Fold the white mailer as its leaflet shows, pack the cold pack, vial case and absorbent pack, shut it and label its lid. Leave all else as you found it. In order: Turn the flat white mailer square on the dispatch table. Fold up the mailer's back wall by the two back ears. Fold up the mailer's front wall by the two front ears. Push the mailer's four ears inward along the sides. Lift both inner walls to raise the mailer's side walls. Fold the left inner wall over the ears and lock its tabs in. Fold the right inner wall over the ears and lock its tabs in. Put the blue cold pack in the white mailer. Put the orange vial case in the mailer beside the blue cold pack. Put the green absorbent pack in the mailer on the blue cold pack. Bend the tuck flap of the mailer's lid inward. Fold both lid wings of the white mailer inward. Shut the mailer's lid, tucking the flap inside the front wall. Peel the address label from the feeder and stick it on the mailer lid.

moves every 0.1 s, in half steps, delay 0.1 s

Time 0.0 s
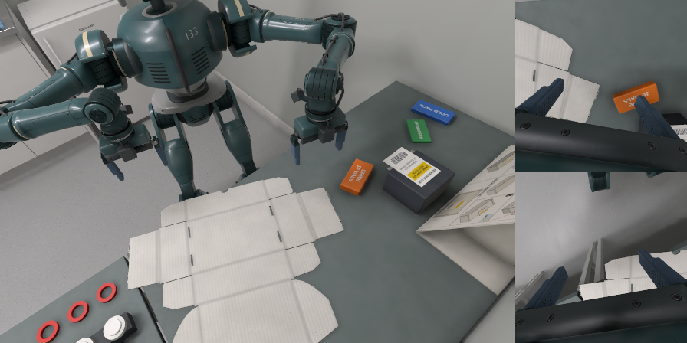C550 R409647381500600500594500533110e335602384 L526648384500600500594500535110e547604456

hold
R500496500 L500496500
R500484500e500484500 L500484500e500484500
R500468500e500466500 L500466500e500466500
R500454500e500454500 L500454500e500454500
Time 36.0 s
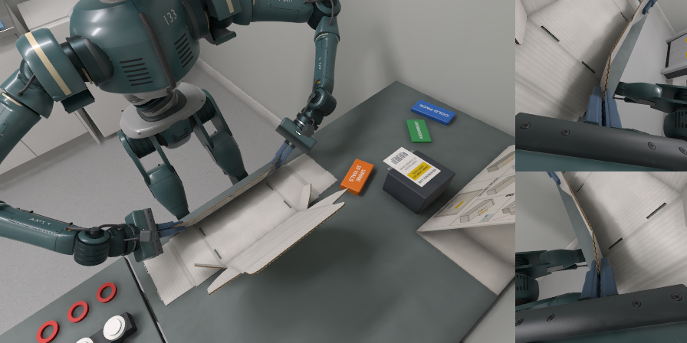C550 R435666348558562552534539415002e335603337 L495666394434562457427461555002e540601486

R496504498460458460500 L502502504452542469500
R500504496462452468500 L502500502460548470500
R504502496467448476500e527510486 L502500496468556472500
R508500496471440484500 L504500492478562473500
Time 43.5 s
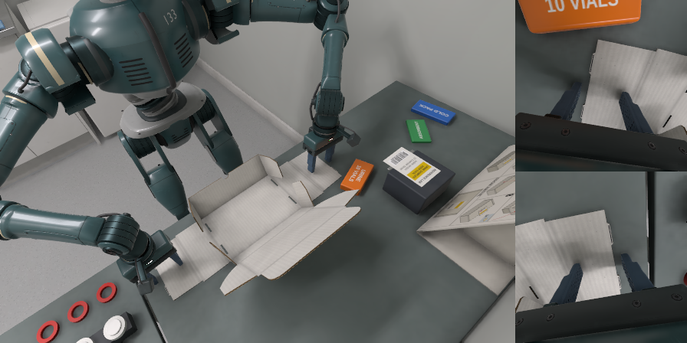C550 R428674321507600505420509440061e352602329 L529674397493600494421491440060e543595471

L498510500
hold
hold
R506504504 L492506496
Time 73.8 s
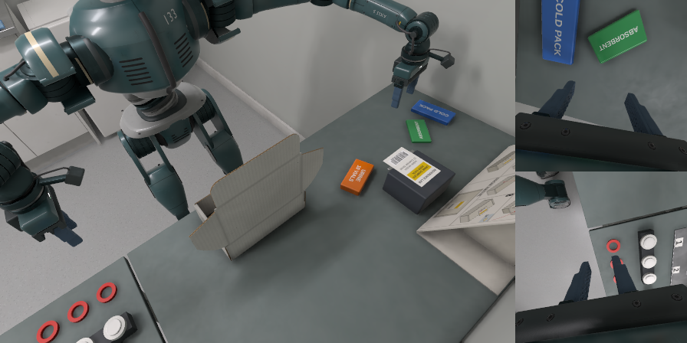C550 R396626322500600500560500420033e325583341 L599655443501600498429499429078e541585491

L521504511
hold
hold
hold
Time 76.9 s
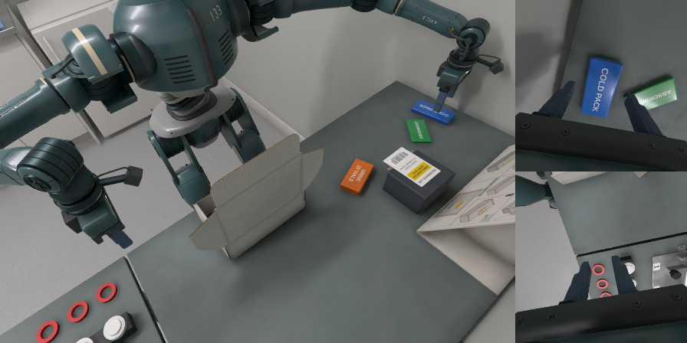C550 R423626320500600500560500420033e352583339 L630664441500600500430499429078e569589482

L500552498
L500544500
L500526500
L500508500
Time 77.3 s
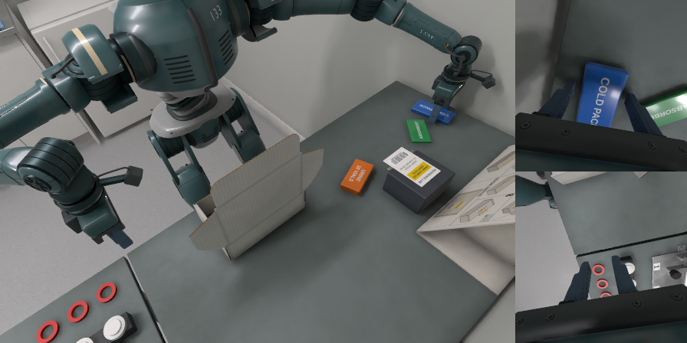C550 R423626320500600500560500420033e352583339 L630674441500600500430500429078e569594479

hold
L500500500500500500496
L500500500
hold
L500500500502500500496
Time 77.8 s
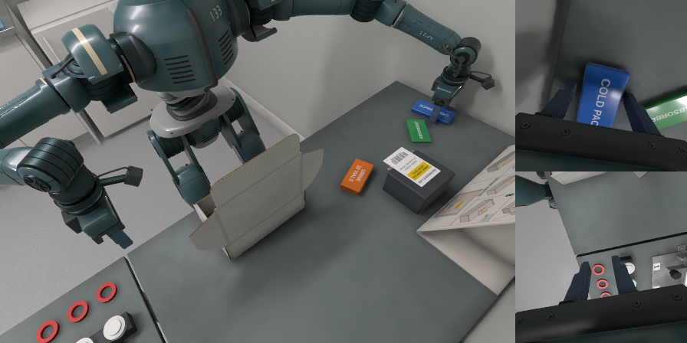C550 R423626320500600500560500420033e352583339 L630674441500600500430499429074e569594478

L500500500
L500500500500500500496
hold
L500500500500500500496
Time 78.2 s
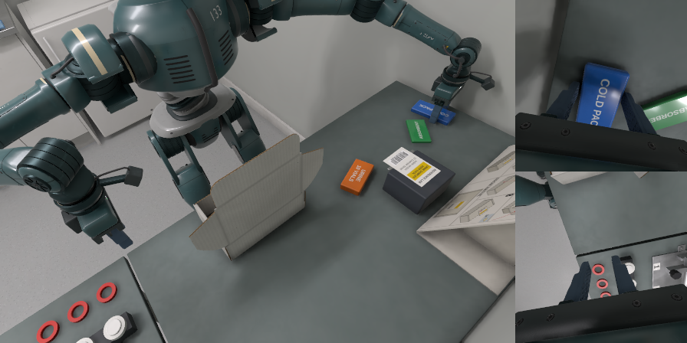C550 R423626320500600500560500420033e352583339 L630674441500600500430500429066e570594478

hold
L500500500500500500496
hold
L500500500500500500496
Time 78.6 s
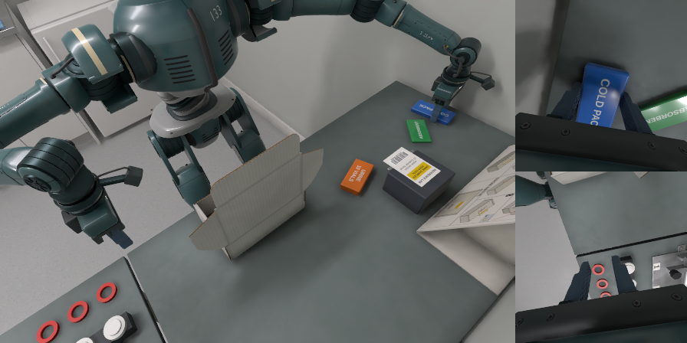C550 R423626320500600500560500420033e352583339 L630674441500600500430500429058e569594478

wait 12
L498498500
hold
hold
hold
L492470496500504500500
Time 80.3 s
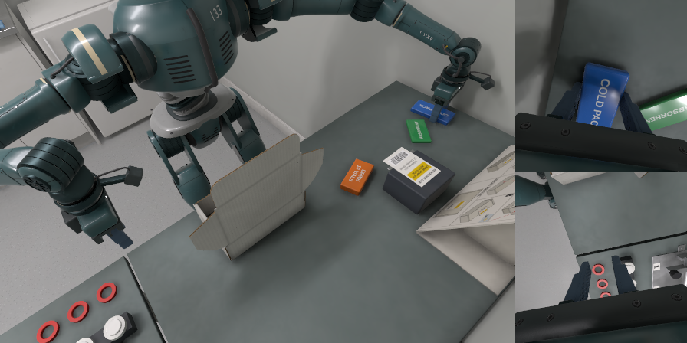C550 R423626320500600500560500420033e352583339 L630674441500600500430500429058e569594478

L477446489500514500500
L442446475500538498500
L408464461500562500500
L387476452500574500500
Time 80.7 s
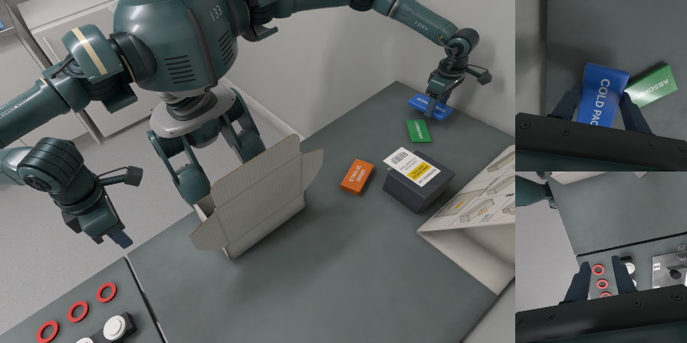C550 R423626320500600500560500420033e352583339 L621665437501600500417501444058e569589485

L381480449500578500500
L379480449500578502500
L379480449502576502500
L379480447502576500500
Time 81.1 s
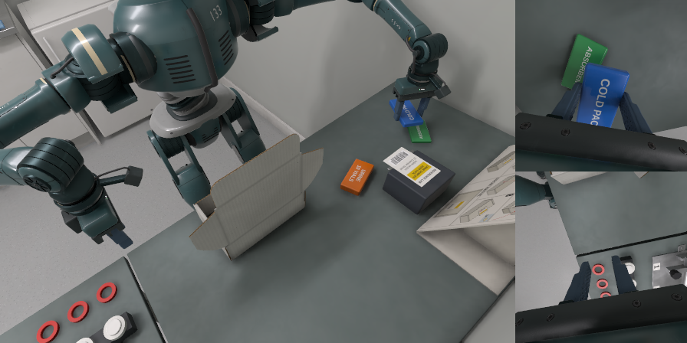C550 R423626320500600500560500420033e352583339 L596661427501600500400501497058e566587494

L379480447500576500500e507494482
L379480447500576502500
L379480449500576502500
L379482449502578502500
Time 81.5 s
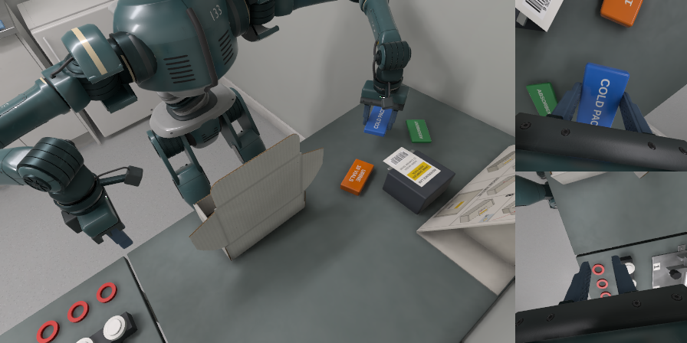C550 R423626320500600500560500420033e352583339 L570656416501600500414501551058e567586491

L379480449500576500500
L381480449500576500500e516500425
L381480449500576500500
L381480449500576500500
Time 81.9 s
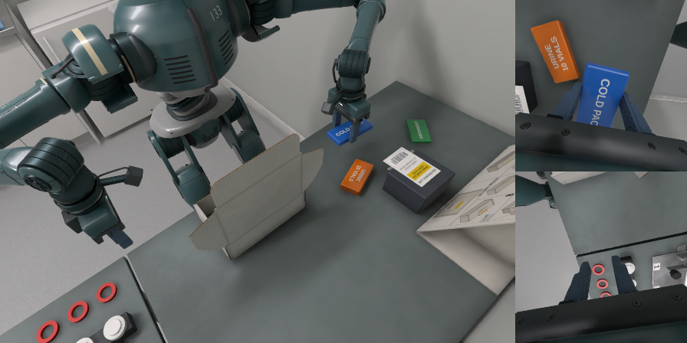C550 R423626320500600500560500420033e352583339 L544652405501600500456500590058e570587478

L381480449500576500500
L383484445500576500500
L384488439502576500500
L388494432502576500500e460500364
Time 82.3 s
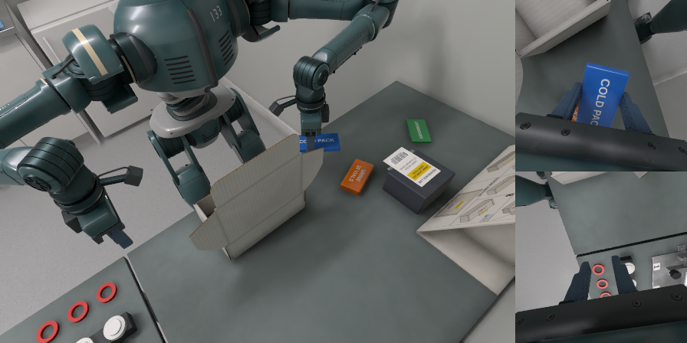C550 R423626320500600500560500420033e352583339 L519649394501600500512500599058e570588453

L390498428500574502500e446494369
L396502426498574502500e437498381
L402502428498570500500
L420500440498556500500
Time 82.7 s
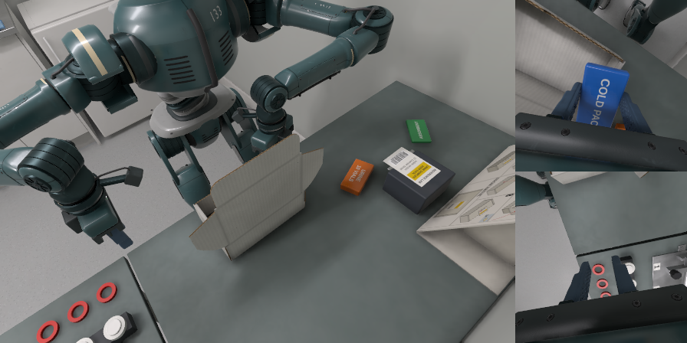C550 R423626320500600500560500420033e352583339 L496648379500600500563500577058e559588425

L446502459500540500500
L473502480500520500500
L492500492
hold
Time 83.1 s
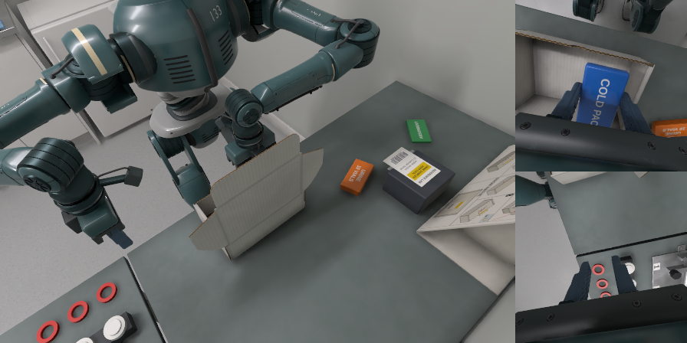C550 R423626320500600500560500420033e352583339 L485649371501600500580499559058e548588412

hold
L508530496
L513560489
L512576491
